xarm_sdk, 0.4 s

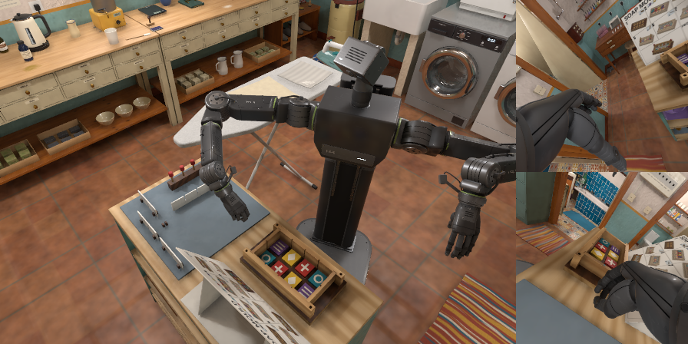R 428 -300 942, -12 7 -99, 45 90 1, 3, tips 13 35 102, 19 51 104, 5 50 104, -8 34 55, -18 33 49. L 418 342 1117, 0 0 -100, -100 0 0, 81, tips 13 10 103, 18 -89 104, 3 -90 105, -11 -90 102, -24 -88 86. Base. Camera 1139 77 1936, -66 -29 -70, -38 93 -2
right.set_servo_cartesian([428.3, -299.8, 941.6, 179.4, -8.1, 153.6])
right.set_gripper_position(35)
right.move_thumb(13.0, 34.5, 101.7)
right.move_index(19.5, 51.1, 103.8)
right.move_middle(5.1, 49.9, 104.0)
right.move_ring(-7.9, 33.7, 54.6)
right.move_little(-17.9, 32.8, 49.4)
left.set_servo_cartesian([418.0, 342.0, 1117.3, 179.9, 0.0, -89.9])
left.set_gripper_position(850)
left.move_thumb(12.7, 10.3, 103.3)
left.move_index(17.7, -89.0, 104.3)
left.move_middle(3.3, -89.5, 105.2)
left.move_ring(-10.5, -90.1, 102.1)
left.move_little(-23.6, -87.9, 85.7)
base.move(0.0, 0.0, 0.0)

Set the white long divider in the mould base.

right.set_servo_cartesian([384.5, -412.6, 941.1, 180.1, -4.8, 153.0])
right.set_gripper_position(162)
right.move_thumb(12.5, 25.5, 104.5)
right.move_index(20.2, 53.5, 105.4)
right.move_middle(5.1, 52.7, 104.9)
right.move_ring(-8.2, 33.8, 55.2)
right.move_little(-18.0, 33.1, 49.7)
left.set_servo_cartesian([418.0, 342.0, 1117.5, 179.9, 0.1, -89.9])
